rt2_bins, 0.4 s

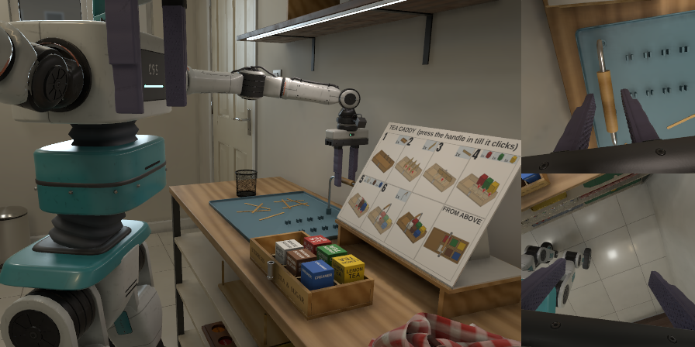R 288 -359 417, 0 0 -100, 0 -100 0, 128. L 577 474 136, 0 0 -100, -87 -50 0, 40. Base. Camera 454 -798 432, -11 97 -21, 99 11 1

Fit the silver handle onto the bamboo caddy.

0 128 128 128 128 128 128 0 128 128 128 128 128 128 255 128 128 128
